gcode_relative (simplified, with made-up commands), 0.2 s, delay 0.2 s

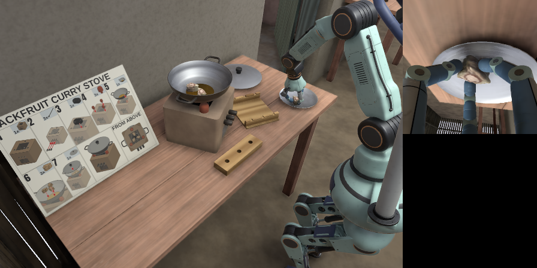R 310 -303 28, -20 -24 -95, 70 -72 4, 27, tips 0 -20 146, 19 11 147, -19 11 146. Base. Camera 117 963 899, 37 -64 -68, -87 -50 0

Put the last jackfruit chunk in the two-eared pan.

G91 G1 X12.1 Y14.9 Z29.9 A0.0 B-0.1 C7.1 S12.0
